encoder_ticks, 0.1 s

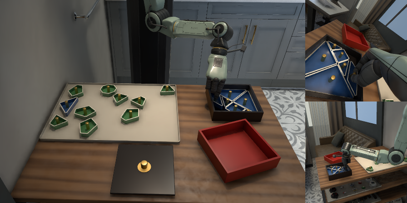R joints -60 7 94 -36 -85 64, 429 374 49, 4 -2 -100, 99 -11 4, 1, tips 19 42 149, 22 69 150, 8 54 76, -13 51 67. Torso joints 726. Camera 1348 238 707, -78 -12 -62, -15 99 0
1365,2129,3122,1637,1080,2778,1,19,42,149,22,69,150,8,54,76,-13,51,67,726

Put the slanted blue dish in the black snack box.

1364,2128,3115,1637,1086,2784,0,19,42,149,22,68,150,8,54,76,-13,51,67,726
